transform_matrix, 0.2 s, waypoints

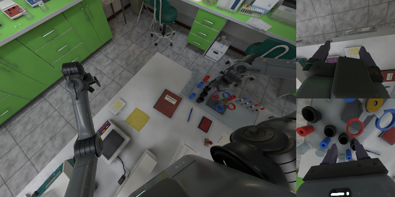R 248 -616 140, 0 0 -100, -90 43 0, 54. L 662 145 228, 14 10 -98, 4 -99 -10, 94. Camera 208 -28 814, 31 -18 -93, -50 -86 0
right matrix: -0.434 -0.901 0.001 0.248 -0.901 0.434 -0.001 -0.616 0.000 -0.001 -1.000 0.140; gripper: 0.054
left matrix: 0.990 0.038 0.138 0.662 0.024 -0.994 0.103 0.145 0.142 -0.099 -0.985 0.228; gripper: 0.094

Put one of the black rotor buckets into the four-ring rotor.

right matrix: -0.418 -0.909 0.002 0.259 -0.909 0.418 -0.001 -0.611 0.000 -0.003 -1.000 0.116
